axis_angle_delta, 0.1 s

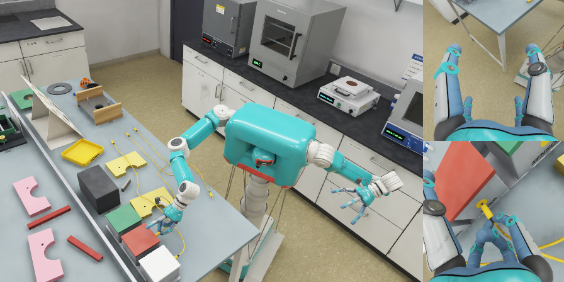R 696 -172 50, 63 -20 -75, -72 23 -66, 67, tips 0 -98 105, 7 0 124, 0 -17 79, -8 0 124. L 239 447 189, 51 -59 -62, -43 -80 40, 126, tips 0 73 123, 73 0 123, 0 -73 123, -73 0 123. Base. Camera 1364 370 1214, -70 -37 -61, -52 85 8

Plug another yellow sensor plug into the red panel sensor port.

right position: 0.5 -0.1 0.0; rotation: 0.47 -0.87 -0.15 0.1; index: -1.4 0.0 -0.9; middle: 0.0 0.0 0.0; ring: 1.5 0.0 -0.9
left position: 0.0 0.0 0.0
base: 0.0 0.0 0.0
